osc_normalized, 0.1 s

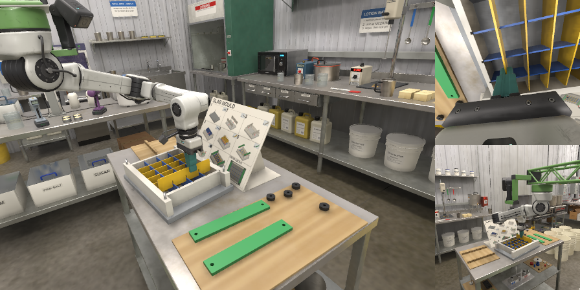R 703 -149 102, -1 0 -100, -12 99 0, 2. Base. Camera 385 -888 526, 46 79 -39, 85 -53 -7

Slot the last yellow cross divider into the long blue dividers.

[-0.002, 0.002, -0.069, 0.000, 0.000, 0.000, 1.00, 0.000, 0.000, 0.000]
